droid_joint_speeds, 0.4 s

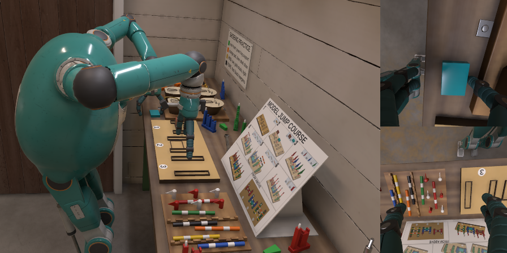R joints 76 104 -54 125 109 -90 -48, 332 -362 202, 0 0 -100, 0 100 0, 126, tips 0 -75 146, 12 74 147, -12 74 147. L joints 76 91 -89 142 -105 66 75, 275 287 17, 1 -1 -100, 100 7 1, 84, tips 0 50 145, 12 -51 147, -12 -51 147. Torso joints 478. Base. Camera 155 -1269 685, 18 89 -42, 98 -16 9

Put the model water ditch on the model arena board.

[0.00, 0.00, 0.00, 0.00, 0.00, 0.00, 0.00, 0.00, 0.000, 0.000, 0.000, 0.000, 0.000, 0.000, 0.000, 0.000, 0.000, 0.00, 0.00, 0.00, -0.02, 0.01, 0.00, -0.02, 0.41, 0.000, -0.005, 0.000, 0.000, 0.015, 0.000, 0.000, 0.015, 0.000, 0.000, 0.000, 0.000, 0.000]
